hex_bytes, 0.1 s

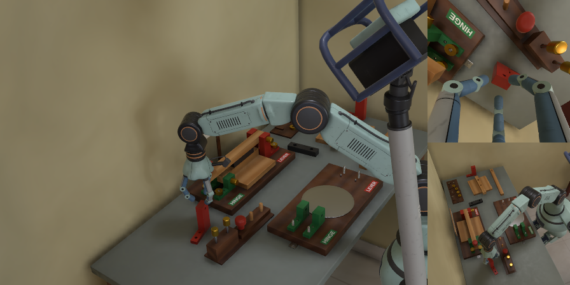R -133 1022 1343, 1 100 0, -43 0 -90, 42, tips 0 -29 147, 24 14 147, -25 15 146. Base. Camera 1150, -5 52 85, 100 9 0

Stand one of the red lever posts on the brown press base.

7F8807806800800800B45800800800800800800800800800800800800
